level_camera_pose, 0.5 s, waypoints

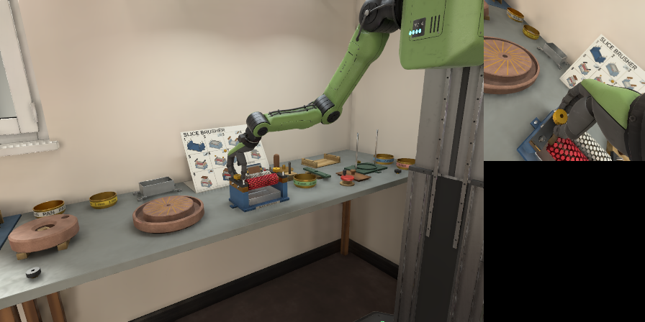R -30 310 1011, 2 100 -1, -69 2 72, 33, tips 16 21 125, 24 70 125, 7 70 125, -10 41 59. Base. Camera 438, -1 25 97, 100 5 0
R493577503502600499431502572033t500500500i500500500m500500500r500500500 B500500500

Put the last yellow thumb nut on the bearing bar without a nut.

R493578502491599509405488530031t499502499i500499500r500499506
